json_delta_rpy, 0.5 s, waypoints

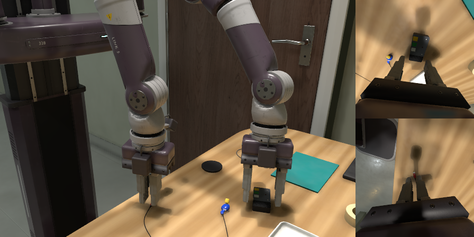R 423 -27 28, -1 -1 -100, 87 49 -1, 15. L 591 133 35, 10 -15 -98, 84 54 0, 52. Camera 875 -372 433, -67 64 -38, 69 73 0

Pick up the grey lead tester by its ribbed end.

{"right": {"position": {"x": -0.7, "y": -1.4, "z": -13.9}, "rotation": {"roll": 0.3, "pitch": -0.2, "yaw": -1.2}}, "left": {"position": {"x": 1.0, "y": 0.3, "z": -19.1}, "rotation": {"roll": 0.0, "pitch": -0.1, "yaw": 0.0}, "grip": 0.55}}
